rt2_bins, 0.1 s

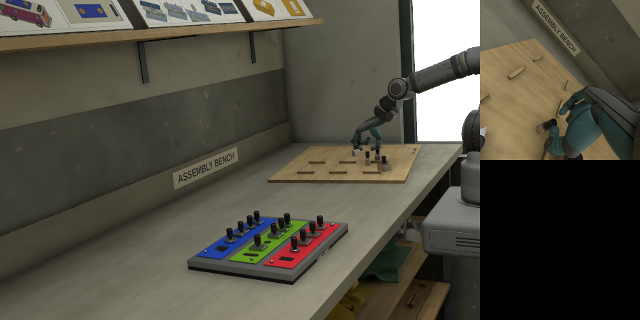R 448 -268 55, 3 0 -100, 100 0 3, 13, tips 14 21 91, 14 58 92, 5 36 62. Base. Camera -134 1381 433, 52 -83 -21, -85 -51 -10

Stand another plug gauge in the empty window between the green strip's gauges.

0 128 128 125 128 128 128 212 128 128 128 128 128 128 128 128 128 128 128 128
